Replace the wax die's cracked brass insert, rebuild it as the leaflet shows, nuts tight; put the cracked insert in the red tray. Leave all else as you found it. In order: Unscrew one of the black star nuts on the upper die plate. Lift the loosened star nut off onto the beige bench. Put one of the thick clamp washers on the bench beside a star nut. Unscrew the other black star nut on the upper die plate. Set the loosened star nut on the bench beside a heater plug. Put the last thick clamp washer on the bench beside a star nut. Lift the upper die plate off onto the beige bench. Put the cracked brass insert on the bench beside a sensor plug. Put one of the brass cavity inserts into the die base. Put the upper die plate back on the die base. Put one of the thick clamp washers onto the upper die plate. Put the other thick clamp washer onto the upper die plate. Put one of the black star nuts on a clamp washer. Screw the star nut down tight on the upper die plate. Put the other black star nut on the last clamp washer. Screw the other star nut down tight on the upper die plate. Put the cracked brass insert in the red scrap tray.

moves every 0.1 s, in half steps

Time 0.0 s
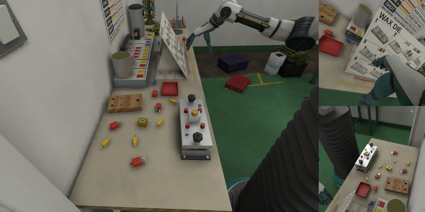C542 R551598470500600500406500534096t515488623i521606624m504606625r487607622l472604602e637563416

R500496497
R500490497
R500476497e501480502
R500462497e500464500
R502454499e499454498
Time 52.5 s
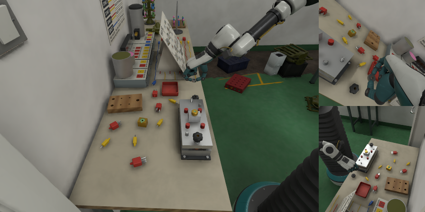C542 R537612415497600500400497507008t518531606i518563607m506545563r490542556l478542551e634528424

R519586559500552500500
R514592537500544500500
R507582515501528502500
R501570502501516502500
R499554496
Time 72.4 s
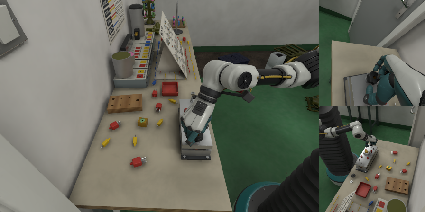C542 R528617338501600500426501433025t516519606i516575607m507544572r491540563l479539557e622575367

R502496499502620503500m500500502l500500502
R503494500501620502500r500500502
R502494499502620503500
R502494499502624503500l500500501
R503494498502624503500
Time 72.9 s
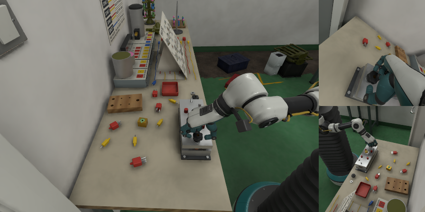C542 R528618338502600499404502526025t516519606i517575607m506544574r491540566l479539559e630580344

R502494499502628503500t500504500i500495500
R502496499502632503500
R500494497502632503500t501504500
R500494497503634500500i501495500
R500492497503620500500t501502500i500500501
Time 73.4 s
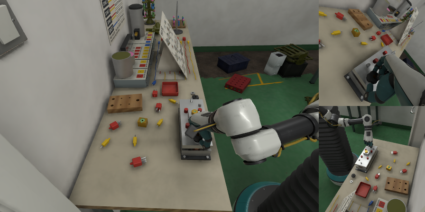C542 R529618337501600498477502597018t517524606i517570608m506544574r491540566l479539560e613572328

R502492499504578502500t500502500i500501500
Rt500503500
Rt500501500i501496499
Rt500503499i501492498m500500497r499500498l500500498
R503496500500500500500t500504498i501491497r500500497l501500497
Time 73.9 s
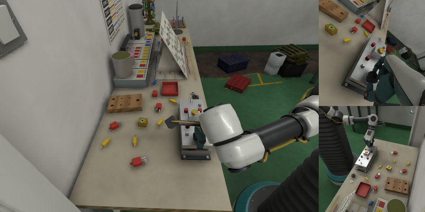C542 R529617337500600500511500599017t517525606i517569608m506544573r490540566l479539559e605567326

Rt500505498m500500497
R502496499500486500500t500507498i501492498m500500497r500500497l501501497
R500496500500440500500i501493498m500500497r500500497
R500496500498396501500m500500497l500500498
R503496500500372503500t500507498i501492497m500500497r500500497l500500498
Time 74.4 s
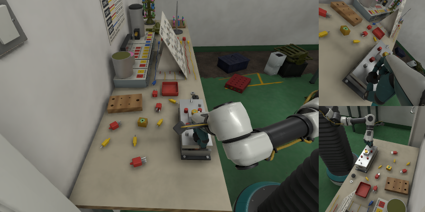C542 R528617337501600499477501597016t517525606i517568608m507544568r490540561l479540555e613572328

R501496502501368502500t501508497i502491496m500500497l500500498
R500496500501370502500t501509497i502490496m500500497r500501497l500501498
R499496498501372502500t500509497m500500497l500501498
R499496498500374503500m500501498
R499496498498376501500r499501499
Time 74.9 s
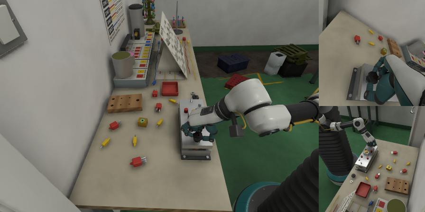C542 R528617338500600500404500527015t518525606i517568608m507544564r491541558l479540552e630580344

R499496498498378501500m500501499r499501499l500501499
R499496496498384501500
R499496496498382501500
R499496496499380498500r500501499
R499496496499380498500
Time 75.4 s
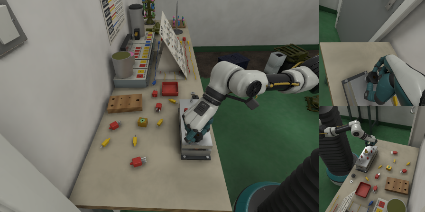C542 R528617338499600501425500434016t517526606i517568608m507545563r490542557l478541551e623576367

R502496496499378498500
R502496496499380498500
R502496496499378498500
R502494496499386498500t500507498i501493498r500501500
R502494496499426498500t500502499i500498499
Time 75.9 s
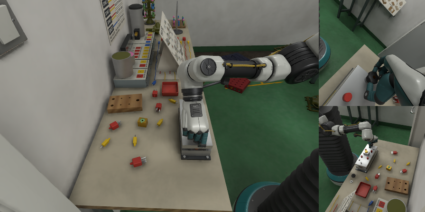C542 R527617337499600500515500401016t518525606i517568608m507545563r490542556l478542551e599564363

R503494498499480498500t500499500i500501500r500499500
R503496500500544500500t499497500i500503500r500499500
R503498500502592499500t498495500i499505500
R504498502502616499500t498494500i499506500m500499505r500500503l500499501
R503496500500622500500t499496500m500499506r500499504l500498505
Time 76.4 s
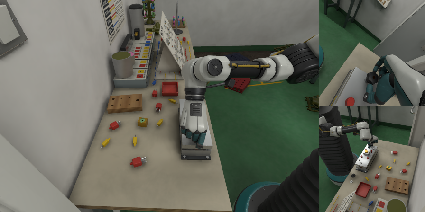C542 R527617337501600500480501402023t517520607i516573608m507545564r490542557l478541551e608569368

R503496500500622503500t500499500i500502500m500500506r500499508l500499504
R503498498500624503500m500500506r500499506l500499503
R502498499500622503500m500500505l501500502
R502496499501620502500m500499504r500500502
R503496500501618502500r500500502l501500502
